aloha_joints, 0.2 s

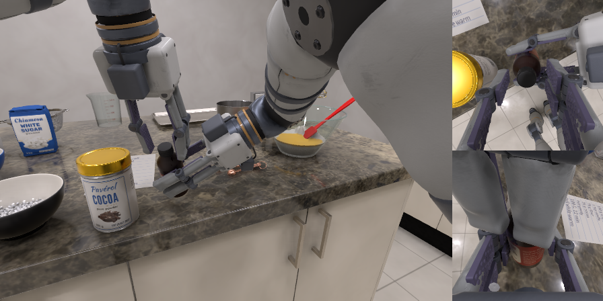R joints 165 -17 -28 94 91 -85 -142, 521 -82 86, 30 80 -52, 94 -14 32, 38. L joints 146 -6 93 47 -73 -93 -151, 498 -77 156, 29 -19 -94, -48 -88 2, 46. Torso joints 377. Camera 151 -36 274, 86 -36 -37, -39 -92 0
[2.542, -0.099, 1.631, 0.825, -1.278, -1.628, -2.644, 0.38, 2.883, -0.299, -0.490, 1.639, 1.588, -1.476, -2.476, 0.32, 0.377]

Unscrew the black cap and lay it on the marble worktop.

[2.542, -0.099, 1.631, 0.825, -1.278, -1.628, -2.644, 0.05, 2.883, -0.298, -0.491, 1.639, 1.588, -1.477, -2.476, 0.18, 0.377]
